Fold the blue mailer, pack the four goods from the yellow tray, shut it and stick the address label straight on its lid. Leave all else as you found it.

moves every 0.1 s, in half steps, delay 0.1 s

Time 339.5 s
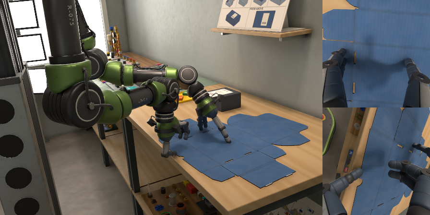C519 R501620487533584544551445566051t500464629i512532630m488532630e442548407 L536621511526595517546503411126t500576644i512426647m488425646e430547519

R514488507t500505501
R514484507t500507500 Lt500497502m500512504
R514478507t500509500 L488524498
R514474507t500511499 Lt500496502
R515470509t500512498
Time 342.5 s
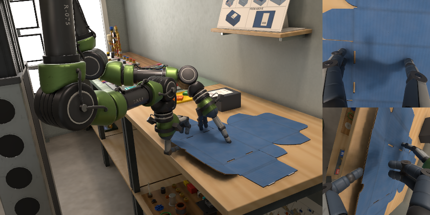C519 R503615489540575552546434560050t500465630i512532630m488532630e438547403 L536621511526595516546502411126t500576645i512426647m488424646e430547519

Lm500522506
Lt500491503
Rt500503499
Lm500523506
Rt500503499
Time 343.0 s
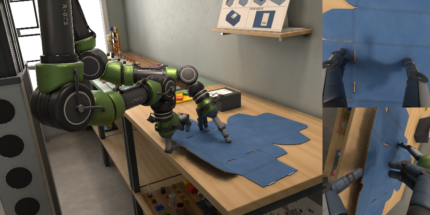C519 R504614489541573554544432558049t500466630i512532630m488532630e437547401 L536621511526595516546503411126t500576645i512426647m488425646e430547519

Lt500490503
R506498498500498500500t500503499 Lt500490504m500524507
R513498495t500504499
R525496492503502503500
R535494490508510503500 Lt500489504
R542490487512524508500 Lm500525507
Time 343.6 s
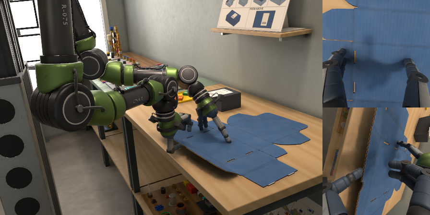C519 R506613488541573555545432558048t500467630i512532630m488532630e437547402 L536620511526595516546503411126t500576645i512426647m488425646e430547519

R546486481515536511500
R550480473519548516500
R551476466524558521500
R554472467530568526500 Lm500526507
R557472470536574531500 Lt500489504
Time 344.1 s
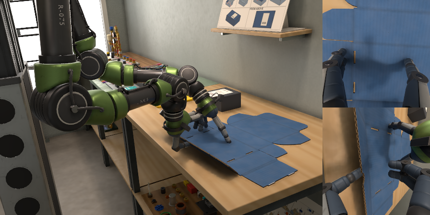C519 R514610483549571551564431534049t500466630i512532630m488532630e436547403 L536620511526595516546502411126t500576645i512426647m488425646e430547519

R559474476542578535500
R562480483545578536500 Lm500527506
R563490489545574536500t500505498
R561500497542570535500
R556510501539564532500
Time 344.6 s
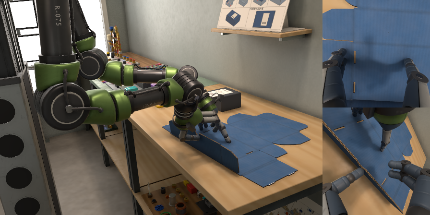C519 R526607479557570543582449474048t500467629i512532630m488532630e435547407 L536620511526595516546502411126t500575645i512426647m488425646e430547519

R554516506534558529500t500504499 Lm500527507
R547522509528550527500 Lm500528507
R541528509523544525500t500503500
R532528509517536521500t500502501
R525526507513528516500t500501501 Lt500488504
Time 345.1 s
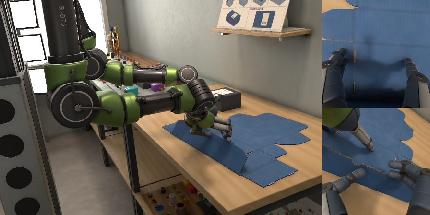C519 R534610480558572538576470442045t500470628i512532630m488532630e439548410 L536620511526595516546503411126t500575645i512426647m488425646e430547519

R515518505t500500501
Rt500499501 Lm500529507
R504510498502504504500t500498502
Rt500497502
hold
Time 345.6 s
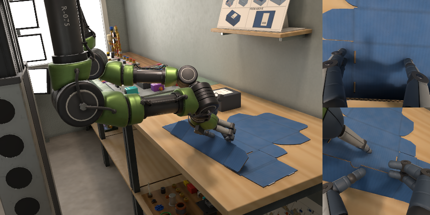C519 R536612481557574536572477435045t500470628i512532630m488532631e442548412 L536620511526595516546502411126t500575645i512426647m488425646e430547519

R502510499t500496503
Rt500496503 Lm500529507
Rt500495503m500499499
hold
R499508498500504500500t500494503 Lt500489504m500530507
R496506495
R482496488502506499500t500493504
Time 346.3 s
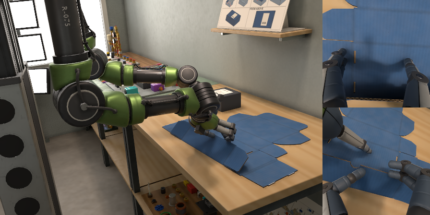C519 R536612481556574537573477435045t500470628i512532630m488532631e443548412 L536620511526595516546502411126t500575645i512426647m488425646e430547519

R467486477504508498500t500493504m500500499 Lt500490504
R449486465504510500500t500493503 Lm500530508
R435492453505512502500t500493503
R426504442504514505500
R425512433504518509500
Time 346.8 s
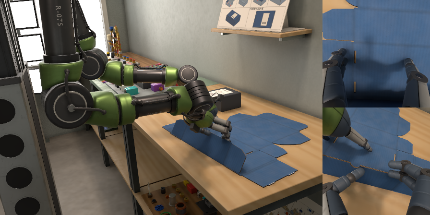C519 R530607477558572538571478433048t500466630i512532630m488532631e432547407 L536620511526595517546503411126t500575645i512426647m488427647e430546519

R439504430505520511500t500495502
R466488434504524516500t500497502m500501499 Lm500528506
R514458449508532520500t500500502
R555430465510536524500t500505500m500502499 Lt500490504m500526505
R590436472510538529500t500508500i500499500m500499500
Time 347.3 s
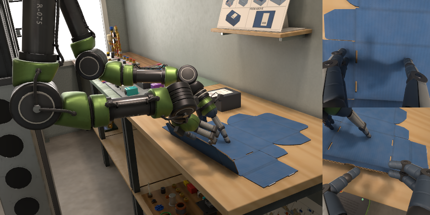C519 R521605466557575534567483428057t500459633i512532630m488532631e423545405 L536620511525595517546504411126t500574646i512426647m488429648e430547519

R619460475506536530500t500509499i500497499m500497500 Lm500525505
R641482475505534533500t500504497i500500501m500500501 L491528499499498498500t500492503m500525505
R651496477505534533500i500501500 L490528497501498493500m500524505
R648514487505534533500 L488528498504496490500
R642534498504534531500m500501500 L488528496505496487500t500492503m500523505
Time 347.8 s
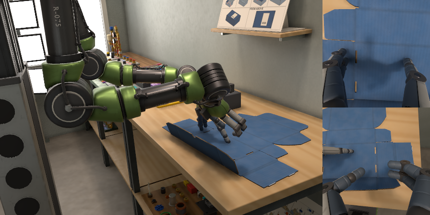C519 R543597460548584526550498413047t500468630i512531631m488531631e441548413 L536620511527595517546503411126t500574646i512426647m488428647e429547519

R630558516504532531500 L488528496507494484500t500493502
R622576530504532531500 L486528497508494484500m500522505
R616588541505530528500 L486530497508492484500
R611592543504528524500 L486528497507492484500m500522505
R591578536502520516500 L486528497505492487500t500494502m500521505
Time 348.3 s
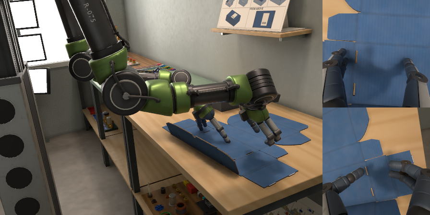C519 R568608463534592520529510405048t500467629i512532630m488532631e471545419 L535620510537590523547504412126t500574646i512426647m488428647e423548518

R567560527 L487528499504492490500
R542538517500504504500 Lm500520505
R524524512 Lt500495502
R513512505500500500500 Lm500519505
hold
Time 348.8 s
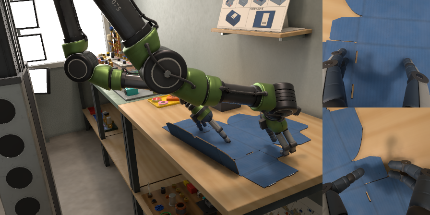C519 R581619468528594518520513403048t500467629i512532630m488532631e491537424 L535620510543586528548504412126t500574646i512426647m488428647e420548518

hold
Lt500496502m500518505
hold
Lm500517505
R501500502
R503506503 Lm500516505
R506510504 Lt500497502
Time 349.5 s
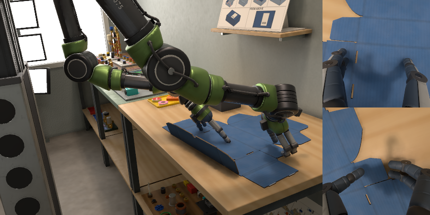C519 R582620468528594518520513403048t500467629i512532630m488532631e493536424 L535620510543586528548504412126t500574646i512426647m488428647e420548518

R504516505 Lt500497501m500515504
R500518504
R495516509 Lt500498501m500514504
R494510511 Lt500498501
R493504514 Lm500513504
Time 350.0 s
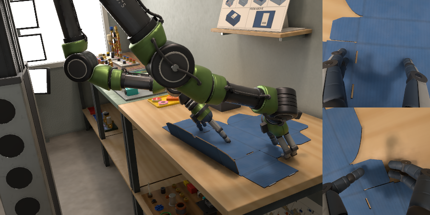C519 R582623469528594518520513403048t500467629i512532630m488532631e495534425 L535620510543586528548504412126t500574646i512426647m488428647e420548518

R493502514
hold
R494502507m500498500 Lt500499500m500512504
R493498505
R493490505m500495499 Lm500512504
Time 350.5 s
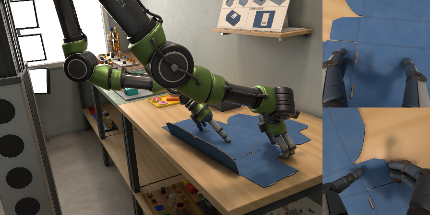C519 R582623471529594518520513403050t500467629i512532630m488535631e495534425 L535620510544586528548504413126t500574646i512426647m488428647e420548518

R493480505 Lm500511504
R494466507m500493498 Lt500500499
R490456513m500492498 Lt500501500m500511503
R489450520
R483448527m500491498 Lm500510503
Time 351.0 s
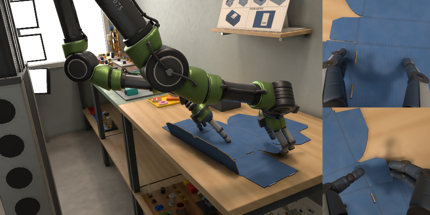C519 R581617472529594518520513403050t500467629i512532630m488536632e491536425 L535620510543586528549504413126t500574646i512426647m488427647e420548518

R481452532m500490497
R482464529m500489497
R485476526m500488497 Lm500509503
Rm500489498 Lt500500499
Rm500490499
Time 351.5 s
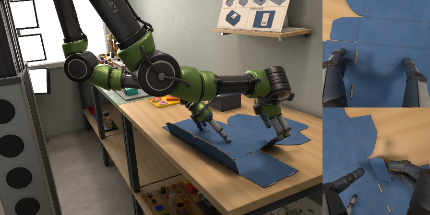C519 R579609476529594518520512403049t500467629i512532630m488533629e486539425 L535620510543585529549504413126t500575646i512426647m488428647e420548518

Rm500491500 Lm500508503
R496506506m500493501
Rm500495502
hold
Rm500497503 Lm500507502
